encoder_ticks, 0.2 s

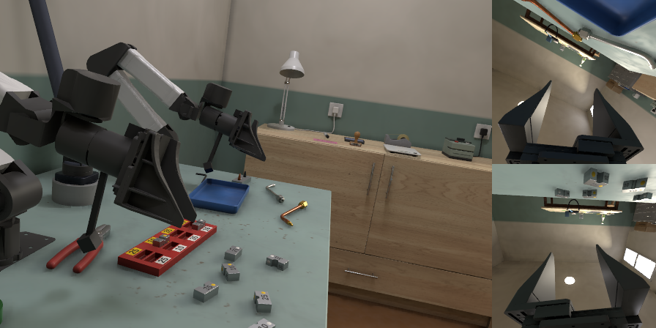R joints 2 -52 167 -12 91 -14, 348 -303 124, 98 2 -22, -7 97 -24, 75. L joints -11 -45 169 -20 73 14, 353 297 109, 97 -11 -22, 4 95 -29, 75. Camera 518 -823 326, -17 96 -21, 97 20 13
2071,1454,3947,1908,3081,1888,75,1918,1531,3972,1816,2876,2203,75

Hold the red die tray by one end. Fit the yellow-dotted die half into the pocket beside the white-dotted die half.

2071,1454,3947,1908,3081,1888,71,1918,1531,3972,1816,2876,2203,64
